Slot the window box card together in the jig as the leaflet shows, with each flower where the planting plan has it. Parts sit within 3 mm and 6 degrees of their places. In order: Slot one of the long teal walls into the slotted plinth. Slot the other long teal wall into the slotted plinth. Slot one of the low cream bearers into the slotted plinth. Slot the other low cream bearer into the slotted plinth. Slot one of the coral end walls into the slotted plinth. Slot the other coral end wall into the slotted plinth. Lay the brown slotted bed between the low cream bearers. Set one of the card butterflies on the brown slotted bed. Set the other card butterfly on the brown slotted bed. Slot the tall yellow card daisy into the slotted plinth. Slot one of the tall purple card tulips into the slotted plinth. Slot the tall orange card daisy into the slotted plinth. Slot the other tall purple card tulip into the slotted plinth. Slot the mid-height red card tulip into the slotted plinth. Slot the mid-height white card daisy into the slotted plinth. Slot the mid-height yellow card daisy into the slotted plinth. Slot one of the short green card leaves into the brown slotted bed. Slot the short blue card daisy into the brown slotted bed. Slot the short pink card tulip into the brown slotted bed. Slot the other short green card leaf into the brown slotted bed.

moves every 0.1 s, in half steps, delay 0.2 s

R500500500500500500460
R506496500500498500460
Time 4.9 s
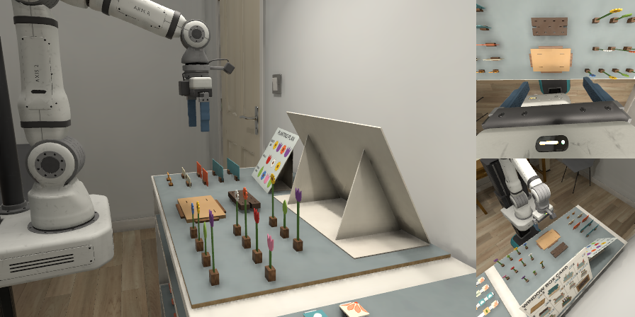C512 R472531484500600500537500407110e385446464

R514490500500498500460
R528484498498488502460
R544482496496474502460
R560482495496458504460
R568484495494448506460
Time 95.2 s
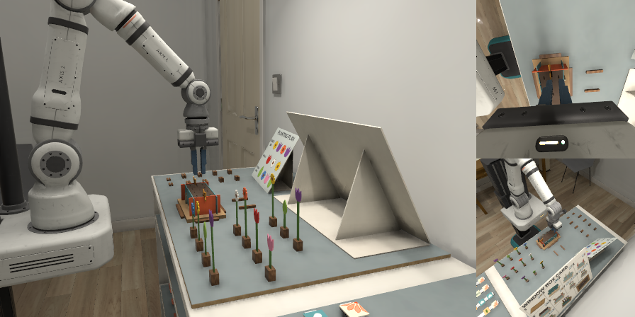C512 R471566501501600500595499530012e404448472

R599466413
R601466411
R601466411
R599468413
R593472419498500500500
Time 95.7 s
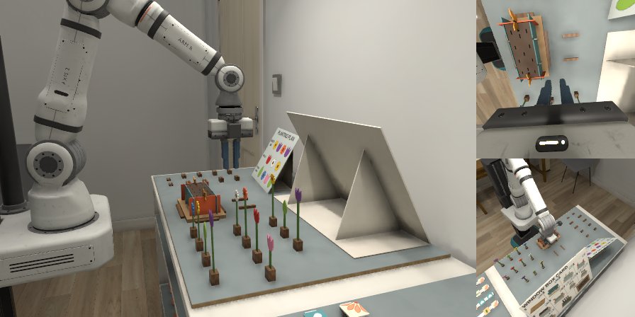C512 R496557479500600501595500530016e414451469

R581480429
R565490445
R548504459
R530512474
R514512488
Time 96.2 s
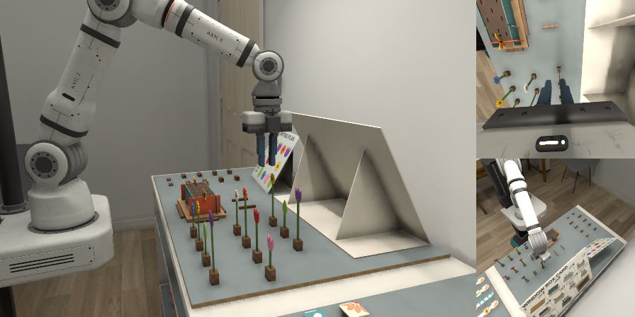C512 R517552461500600500595500530016e430456463

R502508498
hold
R500500500
hold
hold
hold
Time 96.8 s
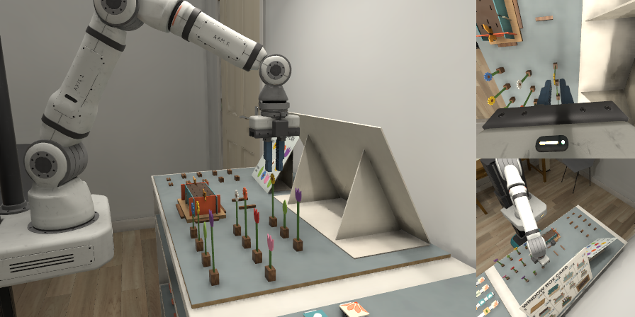C512 R520554458500600500595500530016e434459462

R498514500
R496528500
R498532500
R500522500
R500512500
hold
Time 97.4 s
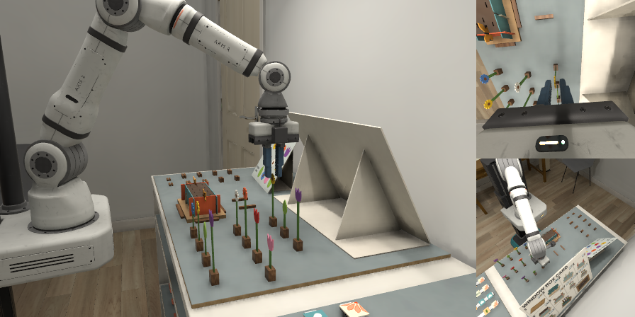C512 R519558458500600500595500530016e435459462

hold
R500500500500502500484
hold
hold
hold
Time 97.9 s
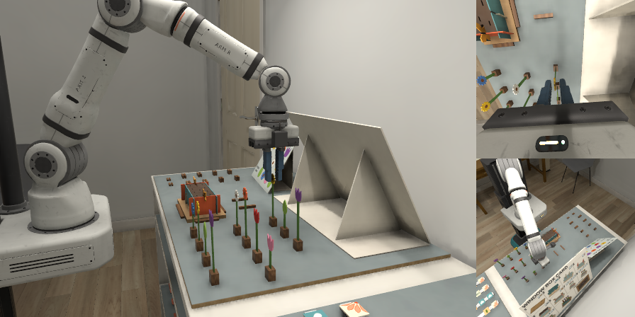C512 R519560458500600500596500529016e436460462

hold
hold
R500484500
R500470500
R498464500
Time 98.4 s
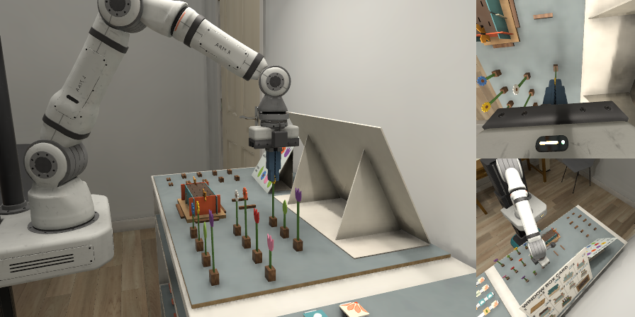C512 R519560458500600500596500529001e436460462

R498470502
R490474510
R476478522
R456478542
R439476557
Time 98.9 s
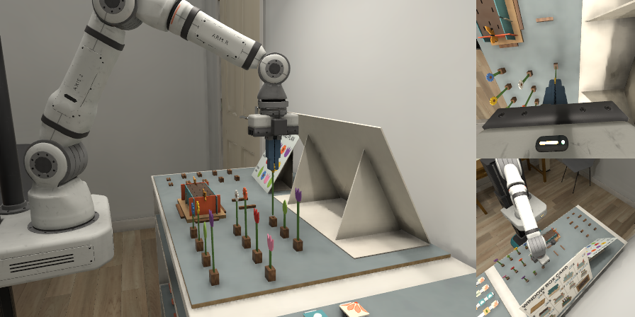C512 R519553459500600500596500529001e432458462

R421476573
R411478581500498502500
R407478585
R407478587
R409478585
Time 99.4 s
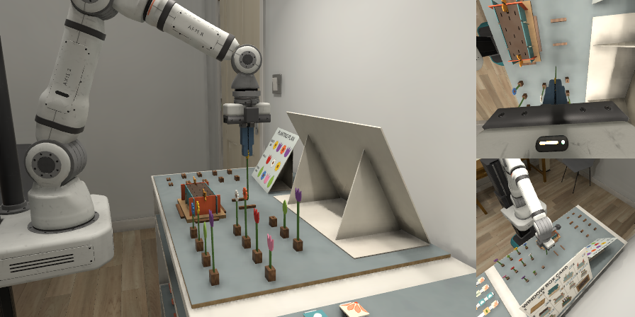C512 R501547475500600499596500529001e416451467

R413480579
R423486569
R437494557
R456506544
R470514530
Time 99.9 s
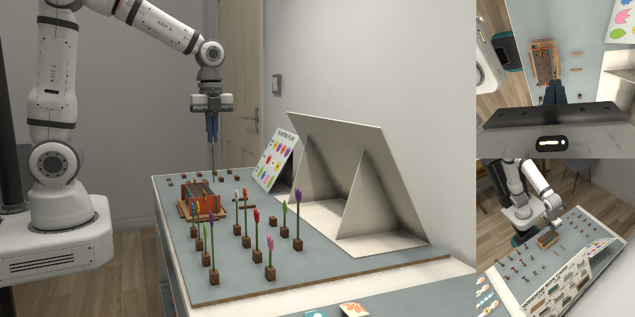C512 R478542496500600499595500530001e397447468

R484514516
R494510506500500502500
hold
hold
hold
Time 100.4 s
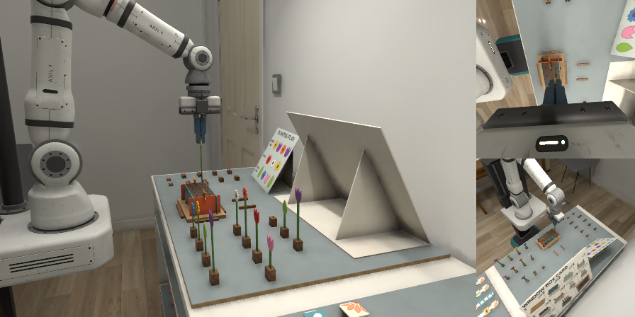C512 R471544503499600499595501530001e394447468

hold
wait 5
R502502498
R502506498
hold
R500506500
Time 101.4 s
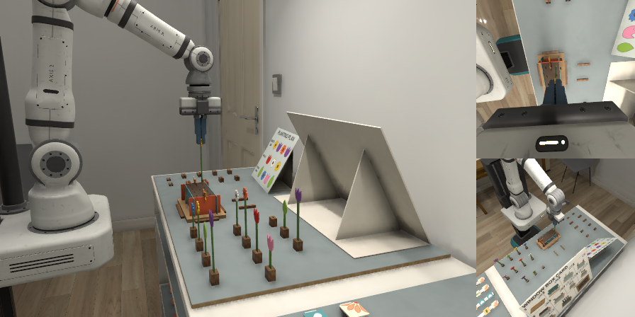C512 R471544503499600499595501530001e395447468

R500506500
R500506500
hold
hold
hold
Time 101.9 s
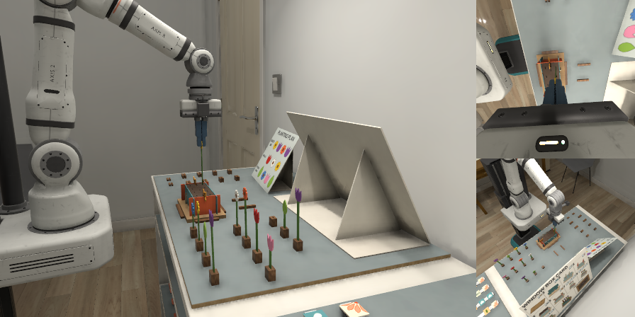C512 R471546503499600499595501530001e395447469

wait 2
R500502500
R500506500
R500514500
R500520500500500502500
R500528500
R500534500
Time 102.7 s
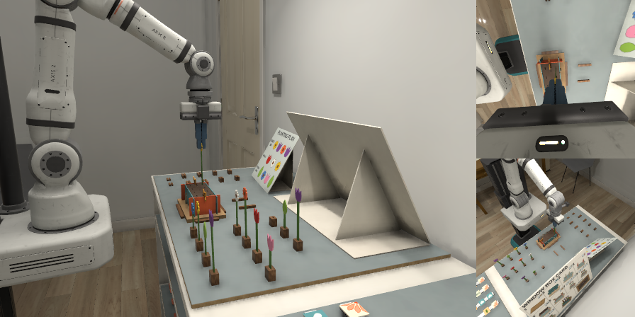C512 R471548503499600499595501530001e396447469

R500534500
R500530500
R500522500
R498514500
hold
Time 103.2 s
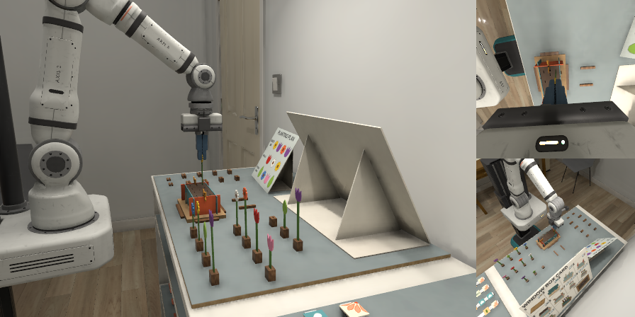C512 R471557503498600499595502530001e401448471

R500502500
hold
hold
R500502500500500500511
hold
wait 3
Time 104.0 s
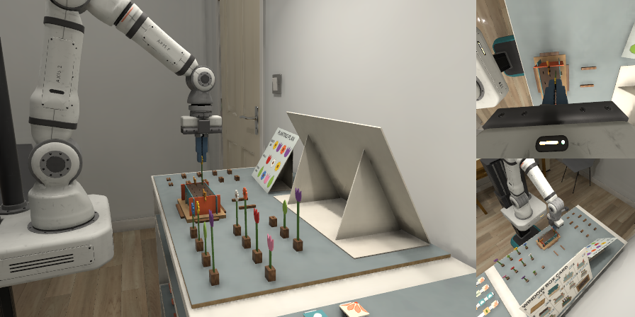C512 R471558503498600499595502530007e401448471

hold
R500492500
R500480500
R500474500
R500474500
R506476492
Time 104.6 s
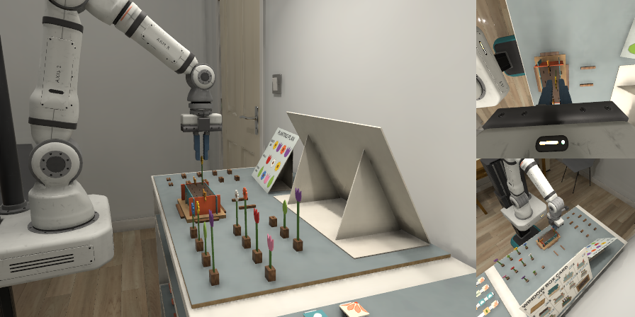C512 R471555503498600499595502530012e400448471

R514480480
R528488460500500500504
R547494440
R561498421
R571500407
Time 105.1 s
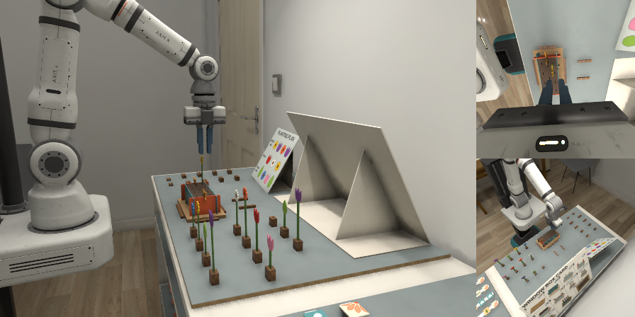C512 R476550497498600499595502530016e399447469

R577500399
R579500395500500498500
R579502395
R579502395
R579502395
